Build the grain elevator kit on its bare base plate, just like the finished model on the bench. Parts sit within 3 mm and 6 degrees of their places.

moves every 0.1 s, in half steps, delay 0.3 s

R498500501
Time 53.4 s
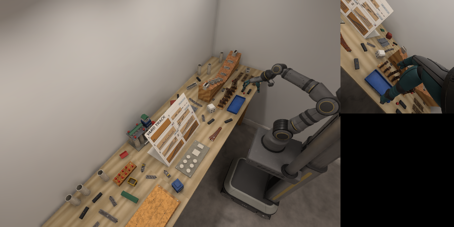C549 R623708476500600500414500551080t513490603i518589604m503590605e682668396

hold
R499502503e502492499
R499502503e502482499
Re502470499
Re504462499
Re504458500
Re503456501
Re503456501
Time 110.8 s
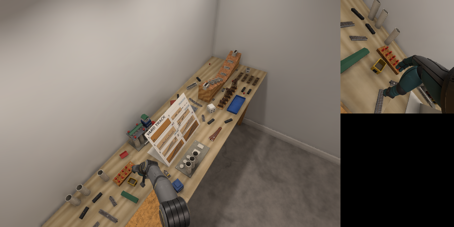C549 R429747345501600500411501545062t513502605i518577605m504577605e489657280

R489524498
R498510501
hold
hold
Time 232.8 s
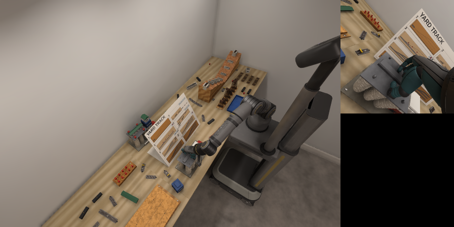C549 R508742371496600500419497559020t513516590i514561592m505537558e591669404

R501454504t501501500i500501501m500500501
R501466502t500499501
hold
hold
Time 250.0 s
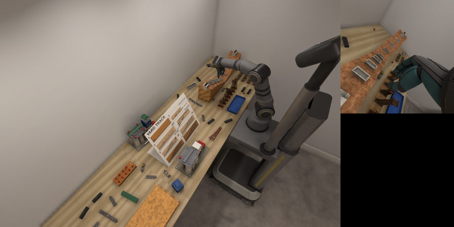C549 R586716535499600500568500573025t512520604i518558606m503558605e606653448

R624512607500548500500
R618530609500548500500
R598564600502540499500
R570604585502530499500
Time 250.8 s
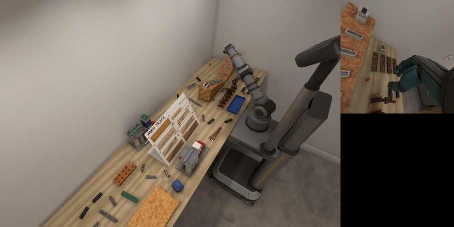C549 R624729570500600499596500527025t512520604i518558606m503558605e604679484

R496568506
R498534501
hold
hold
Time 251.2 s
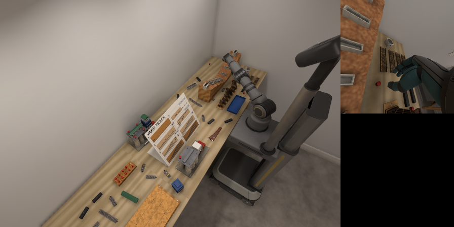C549 R625751575500600500597500525025t512520604i518558606m503558605e604690489

hold
hold
hold
R497498499
hold
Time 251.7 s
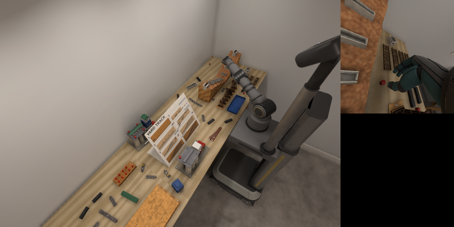C549 R625754575500600500597500525025t512520604i518558606m503558605e604690489

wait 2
R502514499
R501532497
R503556497
R501568497498502501500
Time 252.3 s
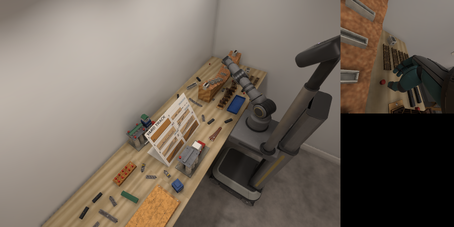C549 R625754575500600500597500525025t512520604i518558606m503558605e604690489

R502566499
R500554500
R500532500
hold
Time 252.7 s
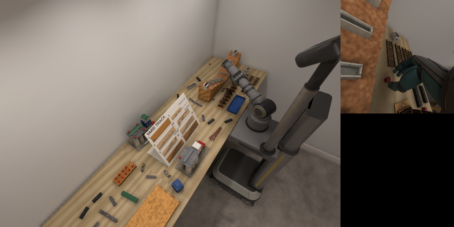C549 R625765575500600499597500525025t512520604i518558606m503558605e604695491

hold
Rt500503500i500496500m500497500
Rt500505500i500494500m500495500
Rt500505500i500493500m500495500
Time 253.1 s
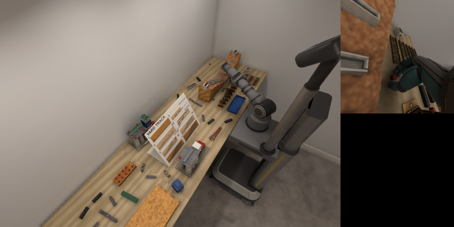C549 R625769575500600499597500524025t512520604i518558606m503558605e604698491

Rt500504500i500493499m500495500
Rt500504500i500493499m500495500
Rt500504500i500494500m500495500
Rt500501500i500498500m500495500
Rt500499500i500501500m500495500
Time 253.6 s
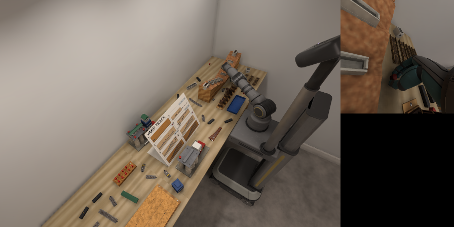C549 R625769575500600499597500524013t513525604i518550605m503552605e604698491

Rm500495500
Rt501502500i499498500m500499500
Rt501507499i499494499m500500499
hold
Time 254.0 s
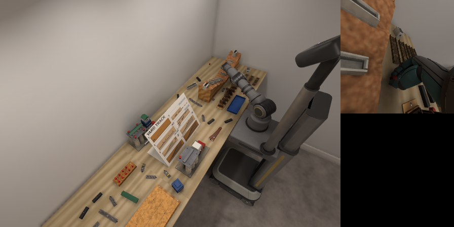C549 R625769575500600499597500524009t512525605i518549606m503546605e604698491

R500496500t500507498i500494498m500499499
R500482500
R500466500
R500454500t502506499
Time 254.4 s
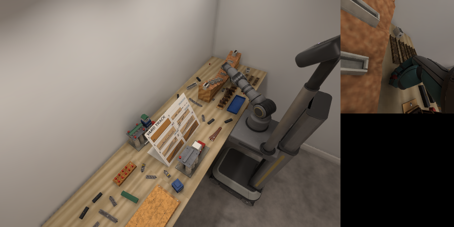C549 R625769575500600499597500524007t512527605i518547606m503546605e604698491

R500452500
R502466499
R502482499
hold
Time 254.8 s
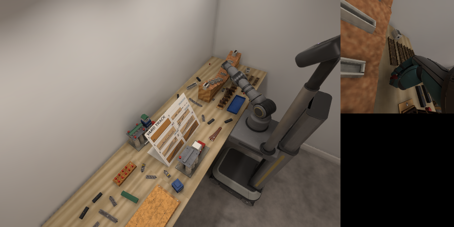C549 R625763575500600499597500524006t512527605i518547606m503545605e604694490

hold
Rt501507498
R499496498i499494498
R499480498
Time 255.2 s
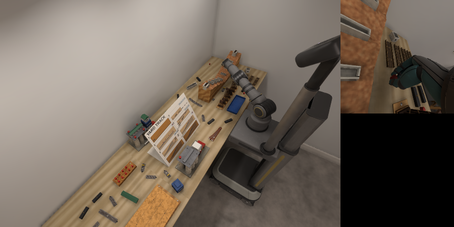C549 R625760575500600499597500524006t512527605i518547606m503545605e604693490

R500456496
R501416491
R501380485500498500500
R489358472500494500500
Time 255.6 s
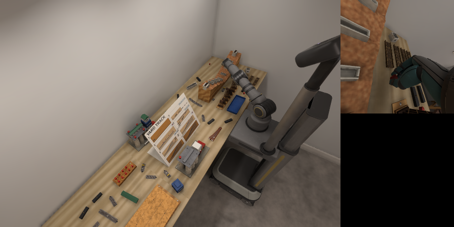C549 R626757574500600499597500524006t512528605i518547606m503545605e604691489

R475358456500488500500
R445382433500478500500
R418414413502470499500
R398452399502462499500
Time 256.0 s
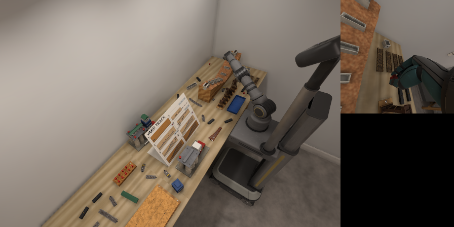C549 R624735570500600500596500527006t512528605i518547606m503545605e603678483

R389478392500458500500
R384494392500456500500
R384500392500456500500
R383502392500456500500
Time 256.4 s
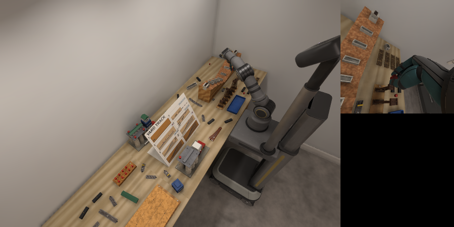C549 R608724554500600501588500547006t512528605i518547606m503545605e599662463

R384502392500456500500
R384500390500454500500t503506498
R386500389500454500500
R389500386498454501500
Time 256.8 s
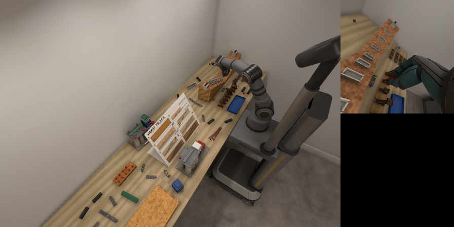C549 R588724535499600502573499569006t512528605i518547606m503545605e603654447

R394500384498456501500
R402500377499456503500
R410500369501454502500
R419500364501454502500
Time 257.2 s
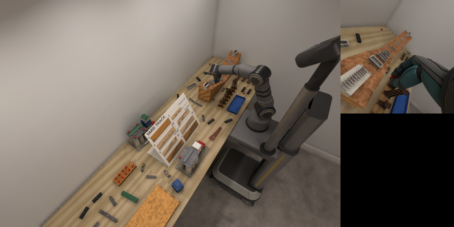C549 R568724515499600502551499586006t513527604i518547606m503545605e609650439

R424500362500454500500
R428500360498456501500t500507499m500500501
R430500360498456501500
R430500360498456501500
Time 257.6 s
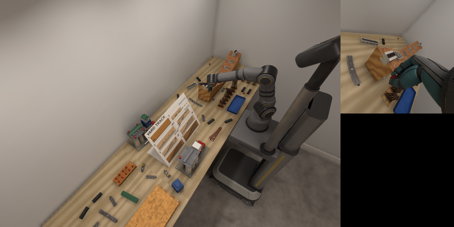C549 R553724492497600502526498597006t513527604i518547606m503545605e616648435

R430498360499454503500
R428498360499454503500t502506498m501498499
R429500358499452503500
R431502357500450500500
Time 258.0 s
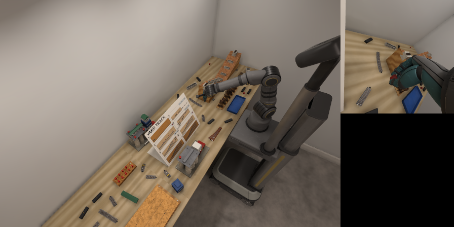C549 R541724467497600501499498600006t512528605i518547606m503546606e617647432

R435504356498448501500
R439504356499444503500
R441506355499440503500
R445506354499436503500
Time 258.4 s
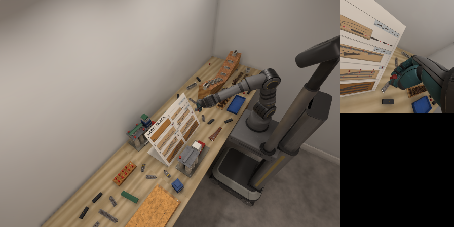C549 R528724442496600501470498595006t513527605i518547606m504545605e613649427

R447508353499434503500
R449510353497432503500
R449510353496430501500
R450512356496432501500
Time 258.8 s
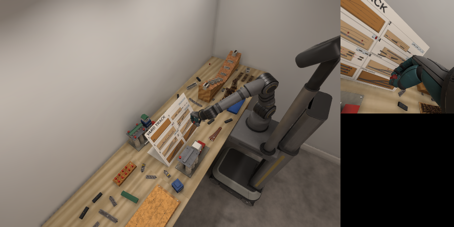C549 R518725416495600499437498578006t513527605i518547606m504545605e609651421

R453516368498436501500
R467530408499454503500
R481538449499474503500
R492532486
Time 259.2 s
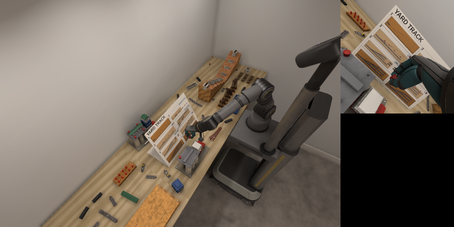C549 R510728390496600496412498547006t513527605i518547606m504545605e603655416

hold
hold
hold
hold
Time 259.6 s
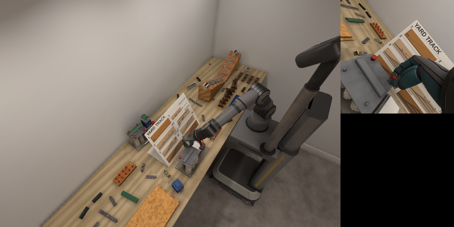C549 R507733383495600495407497536006t513527605i518547606m504545605e599658413

hold
hold
R500498504
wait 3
R501506502507500497500e497508486
R503514501517500494500
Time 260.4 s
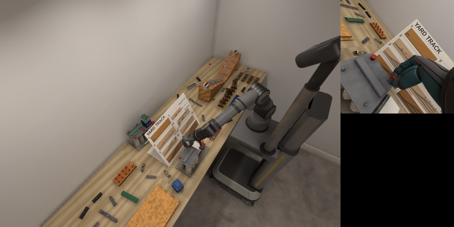C549 R507733384495600495407497536006t513527605i518547606m504545605e599658414

R503520501
R501520502509500496500
R501518504
R501516502
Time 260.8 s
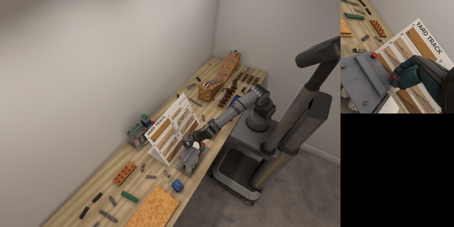C549 R507735384498600502407497536006t513527605i518547606m504545605e598659411

R501512502
hold
hold
hold
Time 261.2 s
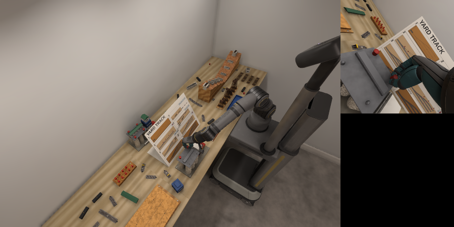C549 R508738384498600503407497536006t513527605i518547606m504545605e597660410

Rt501505499i500496499m500499500
Rt500502500i500498500m500499500
Rt500499500i500501500m500501500
Rt500498500
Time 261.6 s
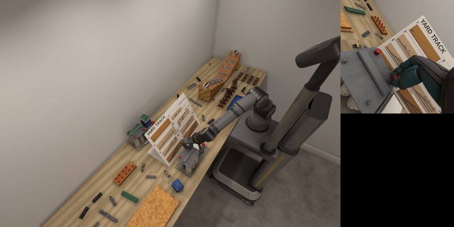C549 R507738384498600503407497536006t513527605i518547606m504545606e597661410

Rt500498500i500502500m500502500
Rt500497500i500502500m500503500
Rt500494500i500508500m500508500
Rt500491500i500511499m500509500
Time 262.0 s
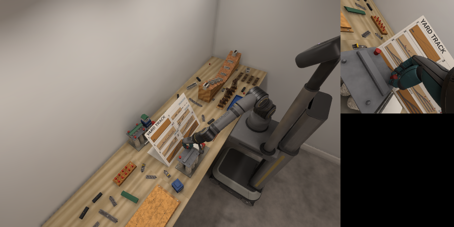C549 R507738384498600503407497536008t513526605i518549606m504546606e597661410

Rt500491500i499510499
Ri499504499
R501498502t500495500i500499500
R501488502
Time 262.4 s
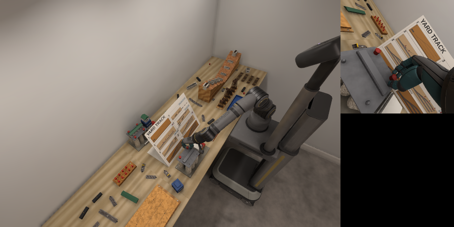C549 R507738384498600503407497536024t513520604i518558605m504555606e597661410

R501476502
R501466502t500499500
R501464502t500503500
R500474500t500505500
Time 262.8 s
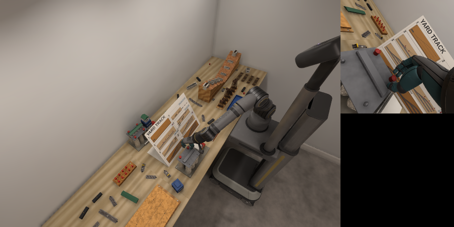C549 R507737384498600503407497536028t513516604i518557605m504556606e598660410

Rt500506500
R501496502
hold
hold
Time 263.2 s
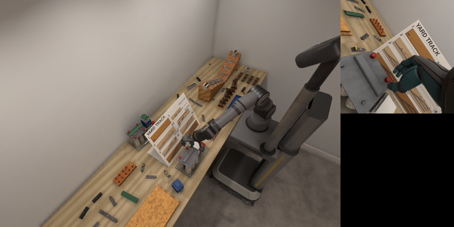C549 R508732384498600503407497536024t513520604i518557605m504556606e599659411

hold
Rt500497501i500504501m500497498
Rt499487502i498515502m500487488
Rt499476501i496524501m501482474
Rt500472498i496524498m501485465
Rt501479497i497518496m501493470
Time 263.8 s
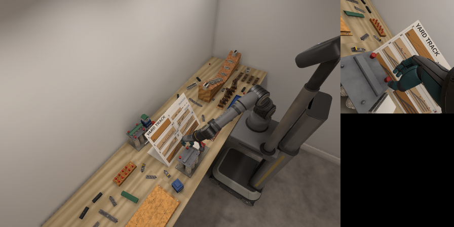C549 R508732384498600503407497536023t513520605i518559606m504554604e599659411

Ri498509497m501498485
Rm500499494
Rm500500497
R500496506t500502501i500497501
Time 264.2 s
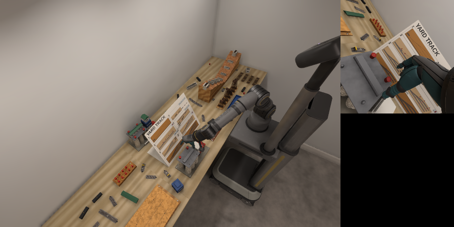C549 R508732384498600503407497536055t513493604i514584605m505537567e599659411

R503488520496508501500t500508501i500491501
R510478543493518503500t500511501i500488501
R521462580489534504500t500511501i500490500
R533448611486548508500t500509500i500491499
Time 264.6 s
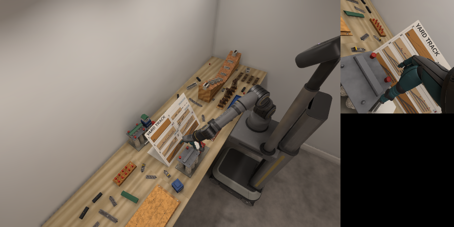C549 R508732384498600503407497536057t513491604i513585605m505536563e599659412

R539438633483558511500t500506499i500491499
R542436634483560511500t500503498i500490500
R535448611486550509500t500507499i500489500
R527462582492536507500t500510500i500495500
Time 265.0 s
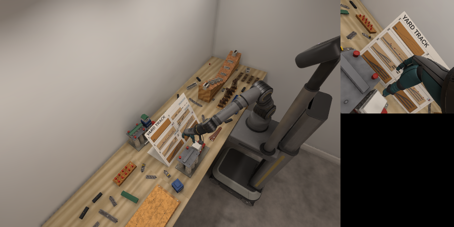C549 R511725398495600497416498555037t513504606i513571605m505537563e607652419

R514480548497520503500t500511500i500495500
R507490523t500504500i500499500
Rt500502499i500494499m500500499
Rt499501500i499498500m501500500
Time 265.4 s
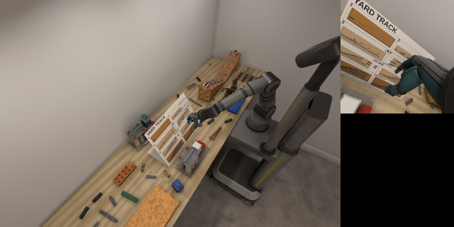C549 R517717416487599491435498576024t513512605i513561605m505536563e614649425

Rt499504500
Ri500501500
Rt500501500i500499500m499500500 B500496500
Rt501505499i501494499m499500498 B500488500
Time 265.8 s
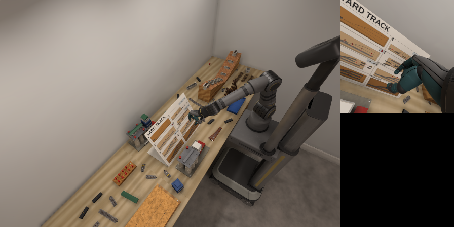C549 R517716417487599491437498577018t513516604i513558605m505536562e614649425

Rt500501500i500499500m499500500 B500478500
Rt500502500i500502500 B500468500
Rm500500501 B500459500
B499451500
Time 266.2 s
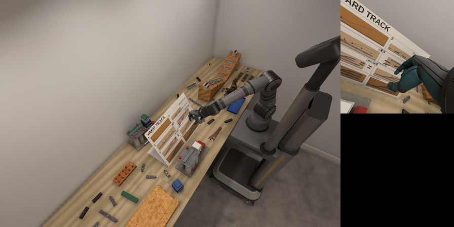C549 R519716419487599492437498577013t513520604i513555605m505536561e617649429

B499444500
B500438499
B500433499
B500429500
